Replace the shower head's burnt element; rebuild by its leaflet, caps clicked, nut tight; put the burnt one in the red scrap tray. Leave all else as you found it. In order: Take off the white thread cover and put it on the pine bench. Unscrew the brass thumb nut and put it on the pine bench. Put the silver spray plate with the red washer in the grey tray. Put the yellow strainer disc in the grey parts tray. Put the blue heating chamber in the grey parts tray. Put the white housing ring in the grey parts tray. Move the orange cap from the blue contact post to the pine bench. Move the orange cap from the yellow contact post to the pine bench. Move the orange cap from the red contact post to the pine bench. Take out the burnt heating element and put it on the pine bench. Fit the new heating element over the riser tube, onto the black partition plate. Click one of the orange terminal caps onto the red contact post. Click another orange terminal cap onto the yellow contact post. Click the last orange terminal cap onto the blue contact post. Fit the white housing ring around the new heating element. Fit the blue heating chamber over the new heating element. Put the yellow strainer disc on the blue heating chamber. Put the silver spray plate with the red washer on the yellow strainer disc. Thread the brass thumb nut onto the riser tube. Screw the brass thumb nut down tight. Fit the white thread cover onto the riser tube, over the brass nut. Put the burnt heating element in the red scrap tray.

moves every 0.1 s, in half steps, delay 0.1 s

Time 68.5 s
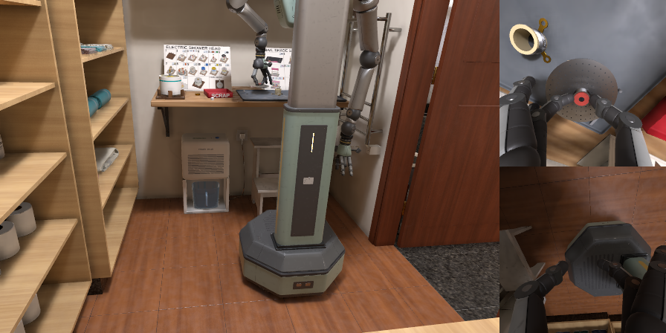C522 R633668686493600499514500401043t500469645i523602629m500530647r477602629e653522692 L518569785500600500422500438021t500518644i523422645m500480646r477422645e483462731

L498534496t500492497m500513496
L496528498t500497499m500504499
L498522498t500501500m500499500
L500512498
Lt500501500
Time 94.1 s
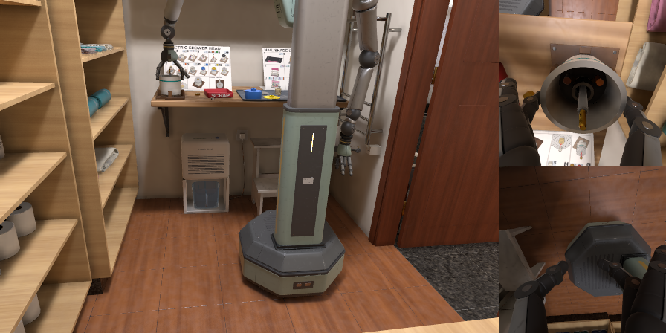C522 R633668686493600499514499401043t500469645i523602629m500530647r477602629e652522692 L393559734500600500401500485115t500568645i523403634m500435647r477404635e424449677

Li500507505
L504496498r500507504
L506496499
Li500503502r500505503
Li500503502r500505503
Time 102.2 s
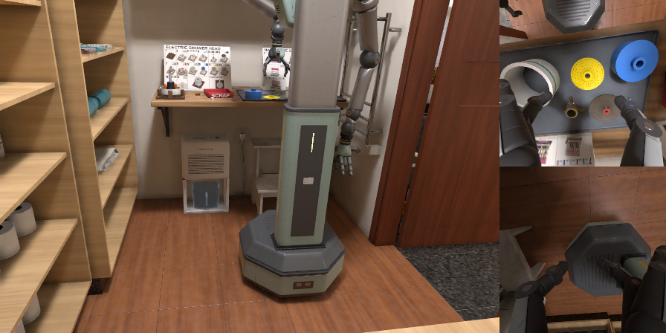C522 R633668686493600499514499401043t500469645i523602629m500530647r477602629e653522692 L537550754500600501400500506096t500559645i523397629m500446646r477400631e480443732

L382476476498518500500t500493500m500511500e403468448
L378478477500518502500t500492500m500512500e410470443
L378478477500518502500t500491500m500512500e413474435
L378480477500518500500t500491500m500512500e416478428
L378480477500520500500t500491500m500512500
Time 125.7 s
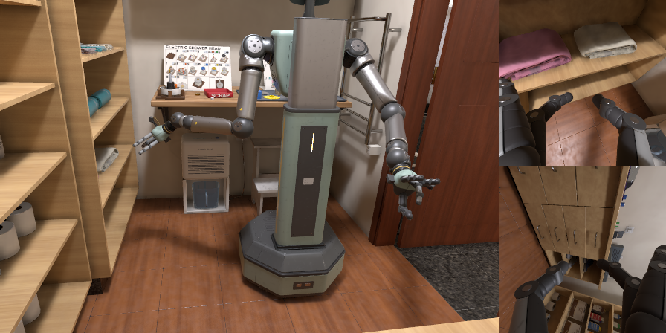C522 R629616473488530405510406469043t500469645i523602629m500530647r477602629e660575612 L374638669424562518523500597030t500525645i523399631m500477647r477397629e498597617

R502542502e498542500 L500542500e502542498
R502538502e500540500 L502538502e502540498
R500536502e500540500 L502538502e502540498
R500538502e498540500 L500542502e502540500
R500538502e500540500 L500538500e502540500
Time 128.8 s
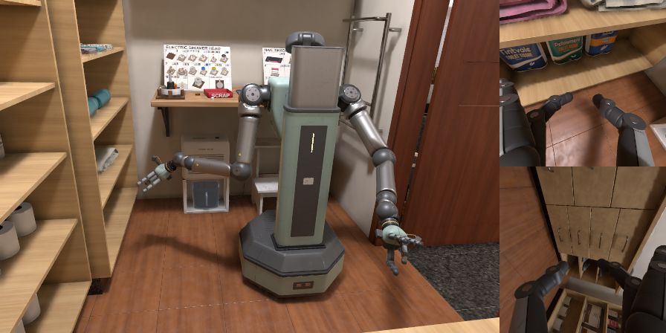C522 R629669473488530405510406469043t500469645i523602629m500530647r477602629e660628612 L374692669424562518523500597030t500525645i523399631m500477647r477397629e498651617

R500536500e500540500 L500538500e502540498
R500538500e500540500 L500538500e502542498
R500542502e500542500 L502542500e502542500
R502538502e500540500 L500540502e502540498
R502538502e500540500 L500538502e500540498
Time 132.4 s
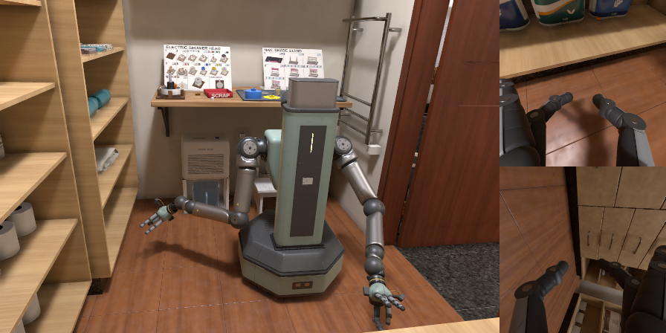C522 R628729474488530405510406469043t500469645i523602629m500530647r477602629e659690613 L372751670423562518523500597030t500525645i523399631m500477647r477397629e496712616

B516541501
B519549500
B522555500
B523558501
B523559501
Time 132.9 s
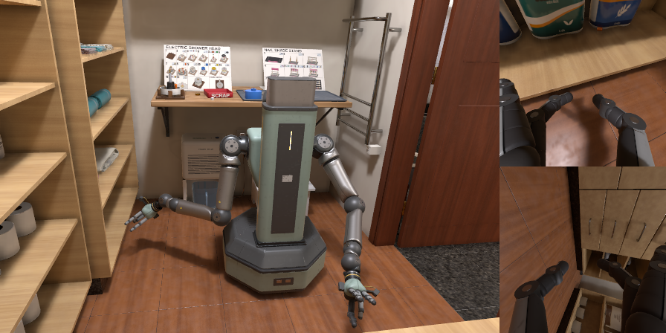C522 R603729480488530405510406469043t500469645i523602629m500530647r477602629e634690619 L347752675424562518523500597030t500525645i523399631m500477647r477397629e471712622

B523559501
B522557501
B520553501
B518545500
B515537500
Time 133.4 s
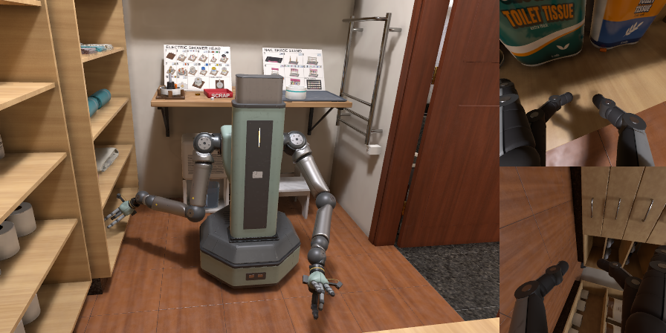C522 R568729488489530405510406469043t500469645i523602629m500530647r477602629e596690628 L312752683424562518522500597030t500525645i523399631m500477647r477397629e434712631

B511528500
B506517501
hold
hold
hold
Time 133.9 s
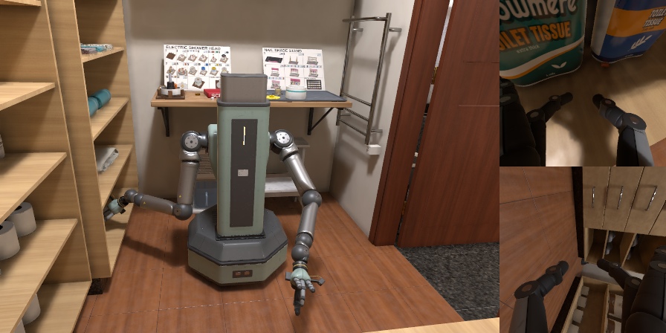C522 R557729491489530405510406469043t500469645i523602629m500530647r477602629e588690630 L300752685424562517522500597030t500525645i523399631m500477647r477397629e425712632

hold
hold
hold
L499502508471524505500t500502500m500498500
L496506516440548511500t500503500m500497500
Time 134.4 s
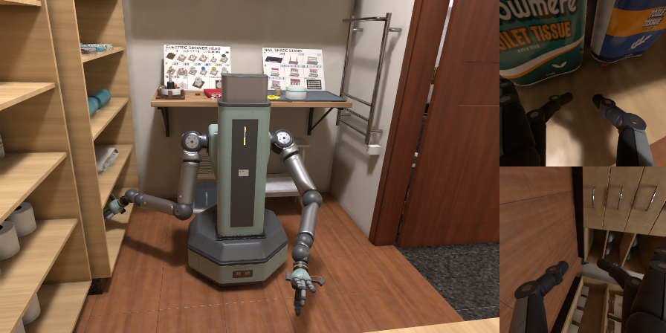C522 R558729491489530405510406469043t500469645i523602629m500530647r477602629e588690630 L301752685423562517522500597030t500525645i523399631m500477647r477397629e425712632

L496508516430556512500e437456438
L496508516430558510500e428450441
L496508516432558510500e427448451
L496508518432558510500e424446461
L496508518432558510500e421442468
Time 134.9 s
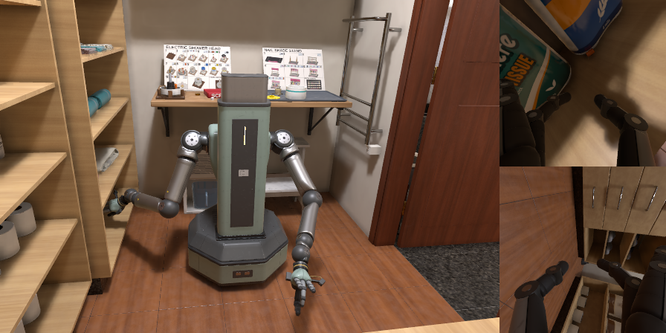C522 R558729491489530405510406469043t500469645i523602629m500530647r477602629e588690630 L300754689425564517561555557036t500527645i523399631m500474647r477397629e408701618

L496508518432558510500e420440478
L496508518434558510500e421436489
L496506518432560510500e418432496
L496506518435560508500e421434505
L494506517435562508500e422434515
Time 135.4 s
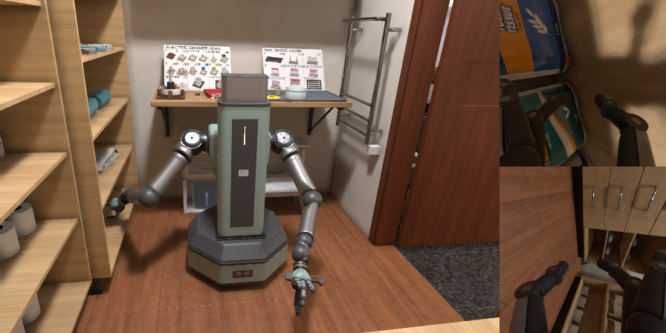C522 R558729491489530405510406469043t500469645i523602629m500530647r477602629e588690630 L298756693427567516562574475036t500527645i523399631m500474647r477397629e386683613

L494506517437560509500e426434526
L496506518436560511500e429434536
L494506517435562508500
L490508519439560507500e451460540
L478508519451548504500e465480540
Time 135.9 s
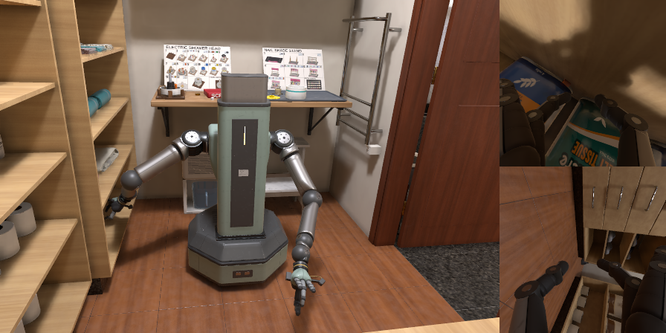C522 R558729491489530405510406469043t500469645i523602629m500530647r477602629e588690630 L297758698430569516520540411036t500527645i523399631m500474647r477397629e366665621

L465508522466534502500e471488545
L457508523476524499500
L453510521484516496500
L449508520486512496500
R500498500 L502500500500500500500
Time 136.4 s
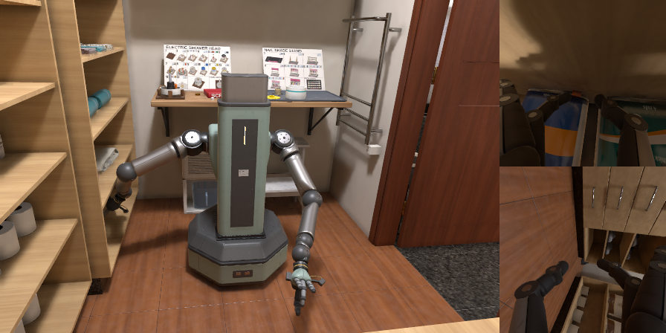C522 R558729491489530405510406469043t500469645i523602629m500530647r477602629e588690630 L290761703433573515491512401036t500527645i523399631m500474647r477397629e359662631

hold
L502500500500500500500
hold
hold
Le509514493
L500498502e531544477
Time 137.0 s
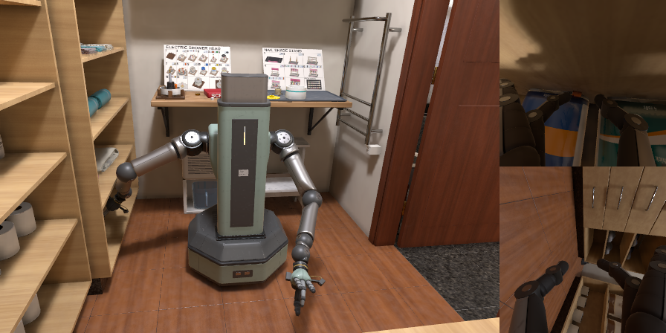C522 R557729491489530405510406469043t500469645i523602629m500530647r477602629e588690630 L290762703433573515490511401036t500527645i523399631m500474647r477397629e359662631

Le550568472
L500498500e555572476
Le558572485
Le559572493
L500498500e560570501
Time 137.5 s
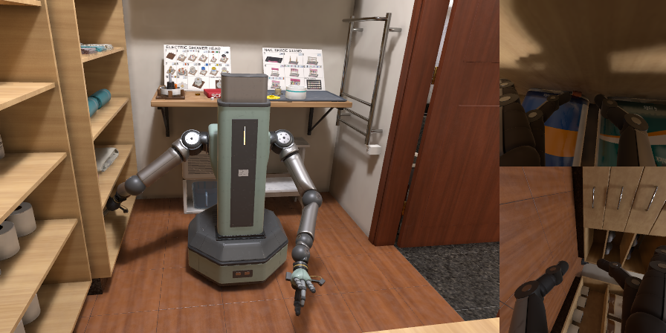C522 R558729491489530405510406469043t500469645i523602629m500530647r477602629e588690630 L290761703433573515490512401036t500527645i523399631m500474647r477397629e371678626

Le561568509
L500498500e562566517
Le559562525
L500498500e558558533
Le558554539
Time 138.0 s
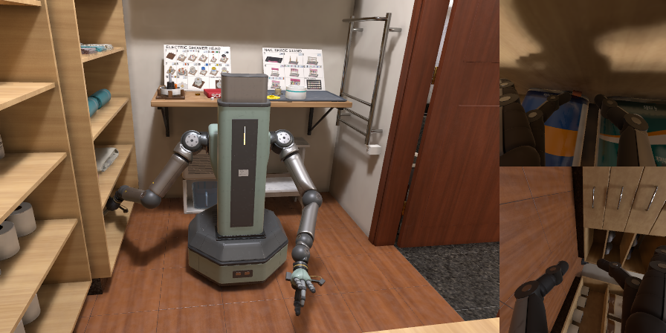C522 R558729491489530405510406469043t500469645i523602629m500530647r477602629e588690630 L290761703434573516490512401036t500527645i523399631m500474647r477397629e388697629

L500498500e557552547
Le554546553
Le549540558
Le547536564
L500500498e541528559
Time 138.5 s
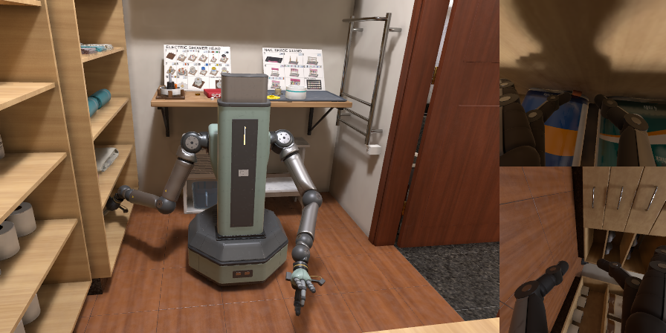C522 R558729491489530405510406469043t500469645i523602629m500530647r477602629e588690630 L290761703434573516490512401036t500527645i523399631m500474647r477397629e403710643

Le522514535
hold
hold
hold
L481500508494502499500
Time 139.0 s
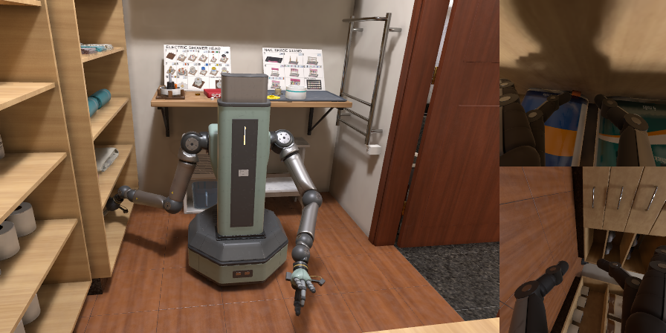C522 R558729491489530405510406469043t500469645i523602629m500530647r477602629e588690630 L290762703434573516490512401036t500527645i523399631m500474647r477397629e409714651

L464502514490506499500
L456504517488510499500
L456504517488510499500
L456502515488508497500
L464502514490508497500
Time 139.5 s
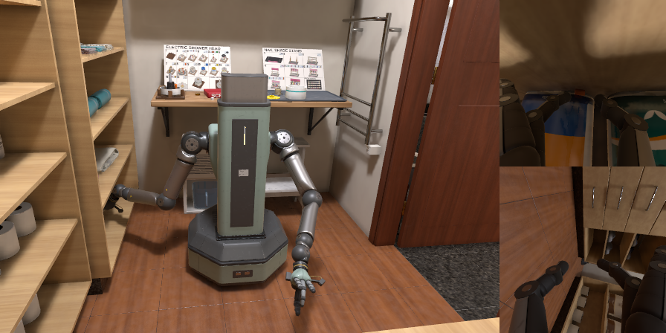C522 R558729491489530405510406469043t500469645i523602629m500530647r477602629e588690630 L280763706435575513483503401036t500527645i523399631m500474647r477397629e395709655

L479500510
L494498503498502500500
L500498500
hold
hold
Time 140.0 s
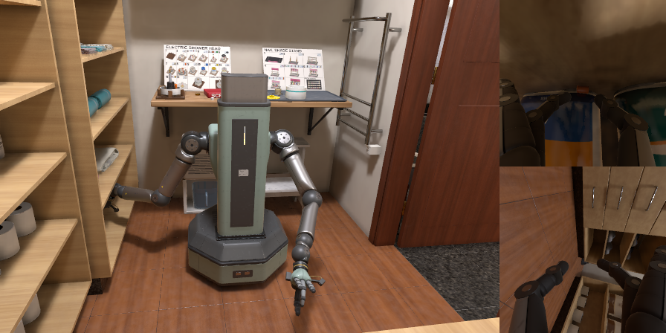C522 R558729491489530405510406469043t500469645i523602629m500530647r477602629e588690630 L276763708437576512480499402036t500527645i523399631m500474647r477397629e391708657

hold
L500498498
hold
hold
L500500500
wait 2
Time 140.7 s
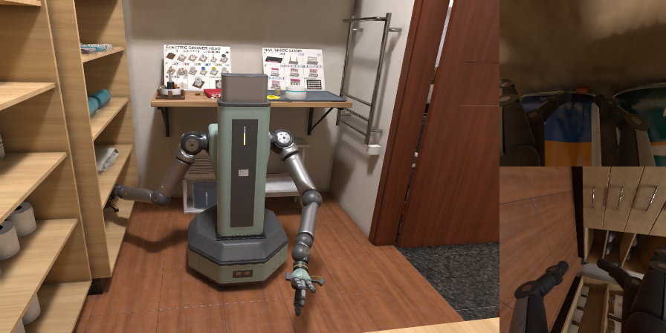C522 R558729491489530405510406469043t500469645i523602629m500530647r477602629e588690630 L276763708437576512480500402036t500527645i523399631m500474647r477397629e392708657

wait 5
L490504503502502500500
L479512506504504498500
L477514505504504498500
L479512506504504498500
L485514504
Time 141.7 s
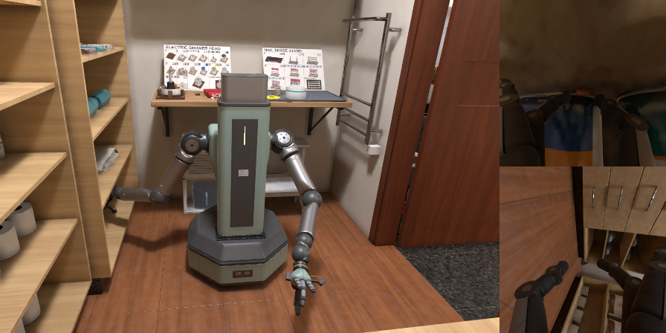C522 R558729491489530405510406469043t500469645i523602629m500530647r477602629e588690630 L272766709438577516478502403036t500527645i523399631m500474647r477397629e387705660

L490512501
L496508500
hold
hold
L498506502
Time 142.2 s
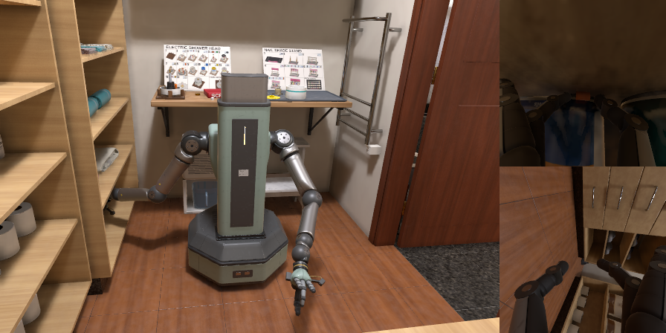C522 R558729491489530405510406469043t500469645i523602629m500530647r477602629e588690630 L270768709438577517477503403036t500527645i523399631m500474647r477397629e386704661

L496510502t500498500i500498498m500503500
L496510502t500495500m500506499
Lt500492501m500506500
Lt500491501m500506500
Lt500495500
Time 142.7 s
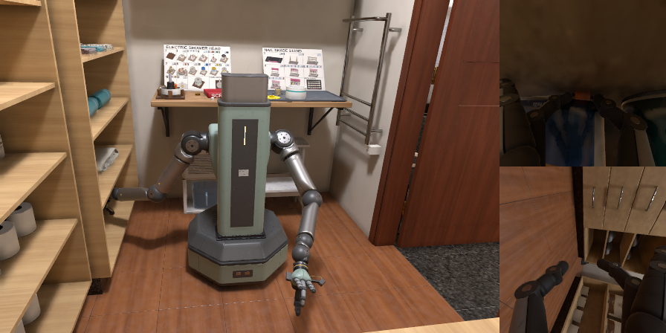C522 R558729491489530405511406469043t500469645i523602629m500530647r477602629e588690630 L269768709438576517477502403031t500524646i523400631m500476648r477397629e385704662

Lt500493499m500507499
Lt500493499m500508499
Lm500508499
Lt500498499m500504498
Lt500494498i500499499m500510497r500502502
Lt500491497i500502501m500515495r500505505
Lt500489497i500505504m500518494r500506505
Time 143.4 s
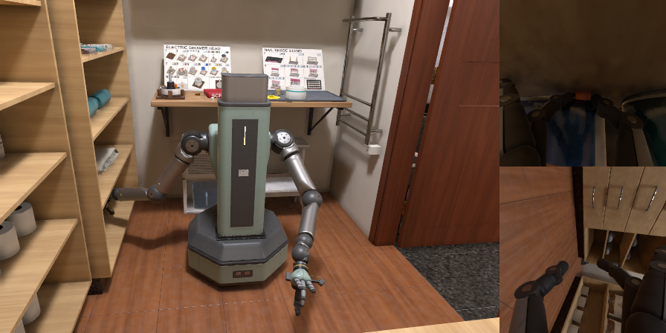C522 R558729491489530405511406469043t500469645i523602629m500530647r477602629e588690630 L269768709438576517477502403027t500522645i523400631m500477648r477397629e385704662

Li500506505r500507505
Li500506504r500506505
Lt500493498i500506504m500514495r500507505
Li500506504r500507504
Li500507505r500507504
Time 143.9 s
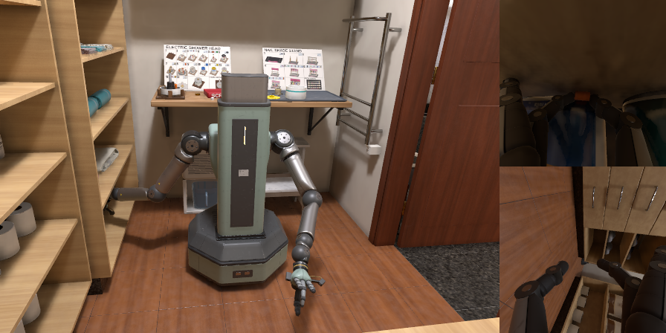C522 R558729491489530405511406469043t500469645i523602629m500530647r477602629e588690630 L270768710438576517476503403019t500518644i523405636m500481647r477406636e385704662

Lr500507504
Lr500507504
hold
Li500506504r500506503
hold
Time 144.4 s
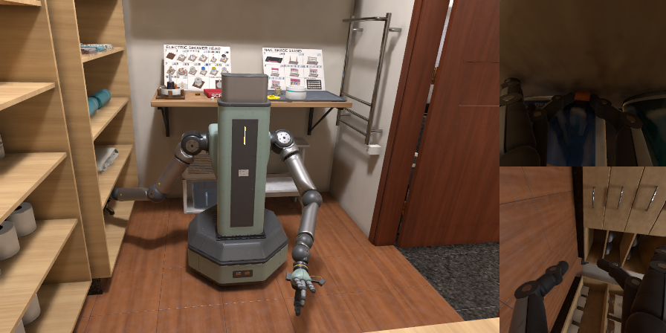C522 R558729491489530405511406469043t500469645i523602629m500530647r477602629e588690630 L270768710438577518476503403019t500518644i523406637m500481647r477420644e385704662

Lr500504502
L500508498
L504500498
L511490495i500507504
L515482492i500506504
L516476488i500506503e524514487
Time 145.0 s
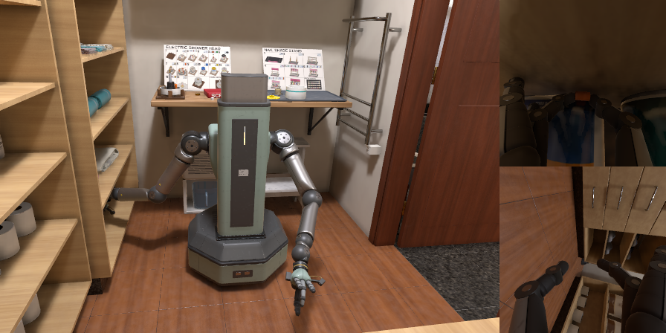C522 R557729491489530405510406469043t500469645i523602629m500530647r477602629e588690630 L271767709438577517477504403018t500518644i523412640m500482646r477422645e386705661

L519476478i500506503
L524478467i500504502
L527478461i500505502
L527478461
L525480463i500504502m500512496
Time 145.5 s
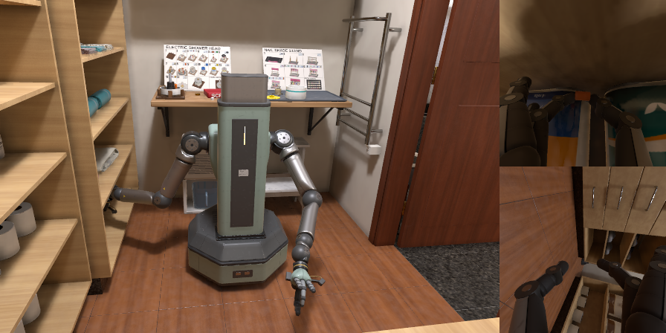C522 R558729491489530405510406469043t500469645i523602629m500530647r477602629e588690630 L277761701438577517477503403018t500518644i523419643m500482646r477422645e394709654

L520482468
L512490481
hold
hold
hold
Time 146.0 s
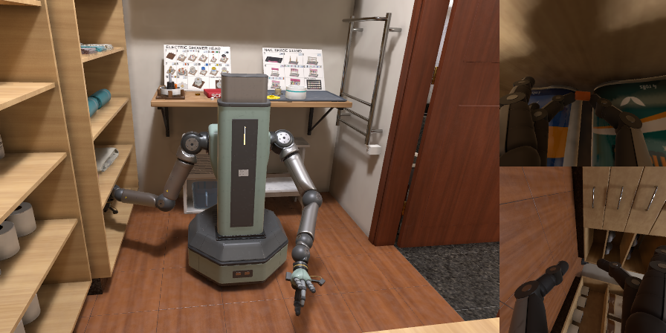C522 R558729491489530405510406469043t500469645i523602629m500530647r477602629e588690630 L281759695438577517477503403018t500518644i523421645m500482646r477422645e399710650

L500498500
hold
B499497500
B496490500
B491479500
B486469499
R502500500 B483459499
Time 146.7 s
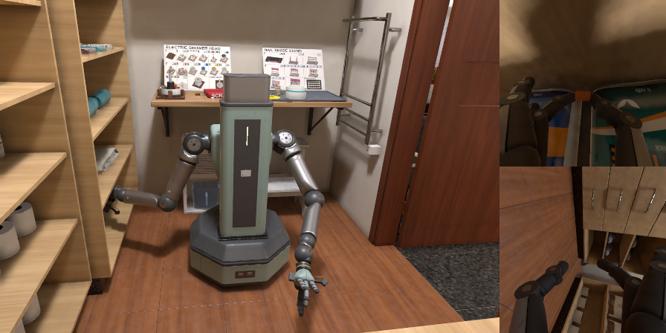C522 R562729489489530405510406469043t500469645i523602629m500530647r477602629e592690629 L285759694438577517477503403018t500518644i523421645m500482646r477422645e404710648

B480452499
B477446499
B475442499
B475441499
B476442499
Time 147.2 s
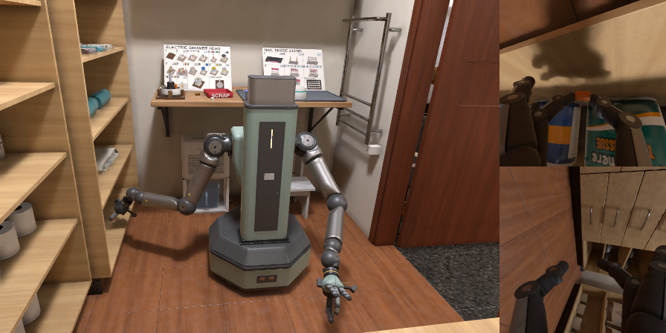C522 R590729482488530405510406469043t500469645i523602629m500530647r477602629e621690621 L314759687438577517477503403018t500518644i523421645m500482646r477422645e432710641

B476444499
B478449500
B481455500
B485463499
B489473499
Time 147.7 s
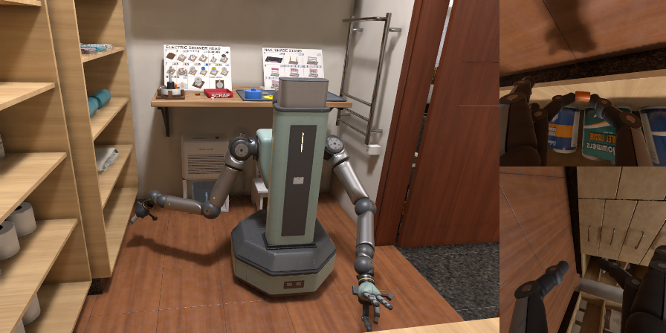C522 R621729473488530405510406469043t500469645i523602629m500530647r477602629e652690613 L345758680438576518476503403018t500518644i523421645m500482646r477422645e463710633

B493484500
B497494500
hold
hold
hold
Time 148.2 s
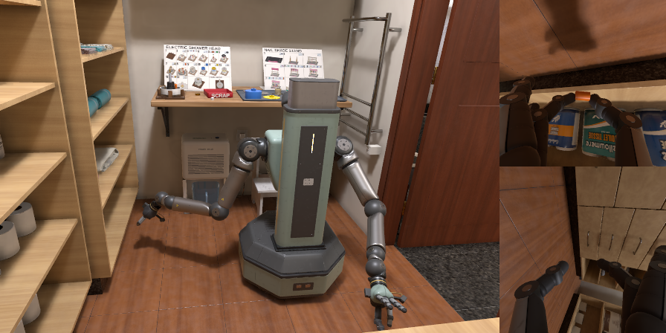C522 R629729471488530405510406469043t500469645i523602629m500530647r477602629e660690610 L353759678438577518476503403018t500518644i523421645m500482646r477422645e471710631

hold
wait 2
L500496500
R500492500e500494500 L500492500e500494500
R500484500e500486500 L500486500e500486500
R502478500e500478500 L500478500e500478500
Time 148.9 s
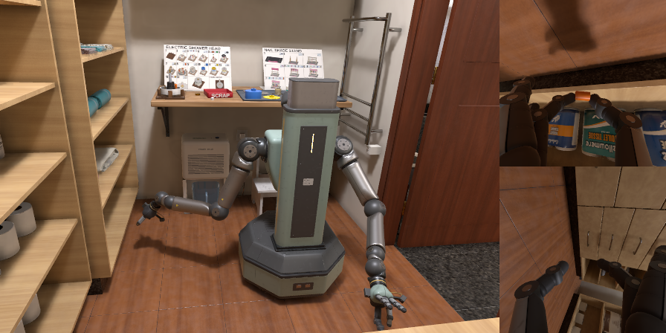C522 R629728471488530405510406469043t500469645i523602629m500530647r477602629e660690610 L353758678438577518476503403018t500518644i523421645m500482646r477422645e471710631

R502474502e500474500 L500472500e500472500
R500466502e500468500 L500466502e500466500
R500460502e500462500 L502462502e500462500
R502454500e502458500 L502456500e500460500
R502452500e504458500 L500450500e500460500
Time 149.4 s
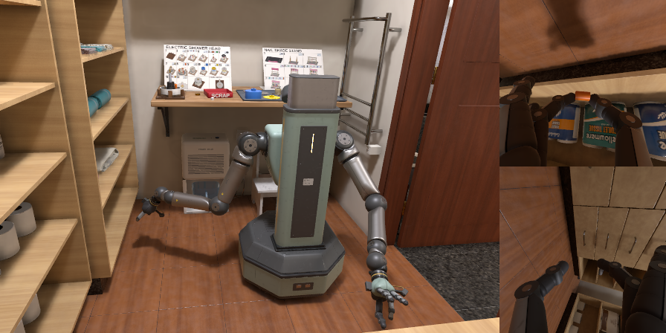C522 R629720471488530405510406469043t500469645i523602629m500530647r477602629e660681610 L353750678438577518476503403018t500518644i523421645m500482646r477422645e471702631

R500450500e502458500 L500450500e500460500
R500454500e502458500 L500452500e500458500
R500456502e500460500 L500456500e500460500
R502458502e500460500 L500458500t500492497i500501500m500511496e500460500
R502458500e500460500 L500458502e500458500
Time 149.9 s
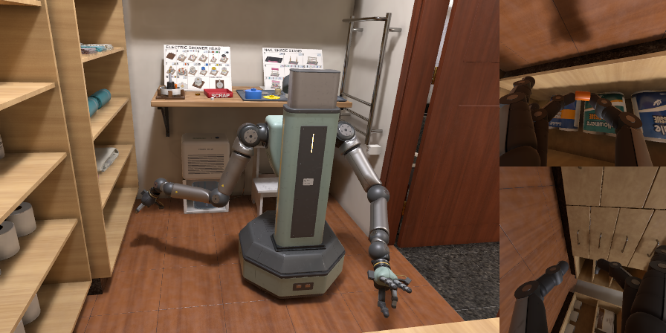C522 R629707471488530405510406469043t500469645i523602629m500530647r477602629e661670610 L353737678438577518476503403018t500518644i523421645m500482646r477422645e471691631

R500460500e500460500 L502460502e500460500
R500460502e500460500 L502460500e500460500
R502460502e500460500 L500460500e500460500
R502456500e500460500 L500458500e500460500
R500456500e500460500 L500458502e500460500
